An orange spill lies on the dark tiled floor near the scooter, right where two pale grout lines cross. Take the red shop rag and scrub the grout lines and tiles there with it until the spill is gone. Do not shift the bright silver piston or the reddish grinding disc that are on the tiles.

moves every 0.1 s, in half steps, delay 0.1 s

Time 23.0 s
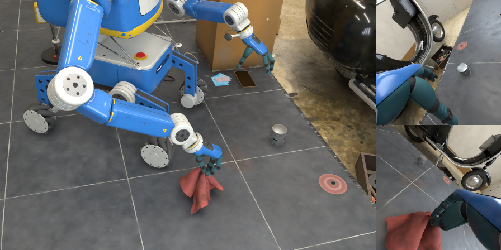C539 R528735481499600500598501517000t516537625i522551626m503545624e435646462 L575705597500600500405500531096t515512623i521394624m504394625e500671668

R479578450
R487570469
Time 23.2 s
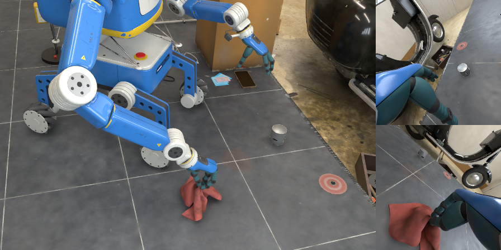C539 R525744474499600500598501517000t516537625i522551626m503545624e437644461 L575705597500600500405500531096t515512623i521394624m504394625e500671668

R495556486
R499540494
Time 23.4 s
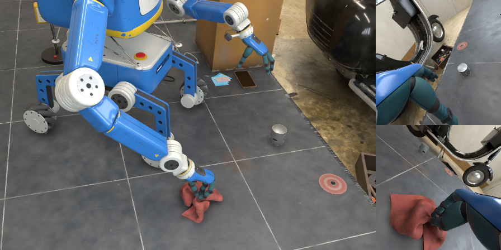C539 R524751472500600500598500517000t516537625i522551626m503545624e441645461 L575705597500600500405500531096t515512623i521394624m504394625e500671668

R500522498
hold
